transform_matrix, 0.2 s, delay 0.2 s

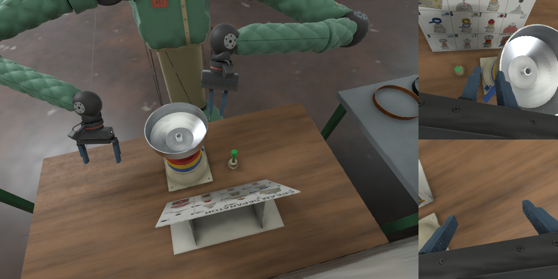R 678 -348 183, 53 -9 -84, -18 -98 0, 110. L 670 82 341, 50 -23 -83, -26 -96 10, 25. Camera 1131 -1 895, -54 6 -84, 18 98 -4
right matrix: 0.826 -0.177 0.535 0.678 -0.151 -0.984 -0.092 -0.348 0.542 -0.005 -0.840 0.183; gripper: 0.110
left matrix: 0.823 -0.264 0.503 0.670 -0.170 -0.959 -0.225 0.082 0.542 0.100 -0.834 0.341; gripper: 0.025

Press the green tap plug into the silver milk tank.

right matrix: 0.827 -0.178 0.534 0.678 -0.151 -0.984 -0.094 -0.348 0.542 -0.003 -0.840 0.184
left matrix: 0.827 -0.208 0.522 0.658 -0.145 -0.976 -0.160 0.144 0.543 0.056 -0.838 0.277; gripper: 0.060
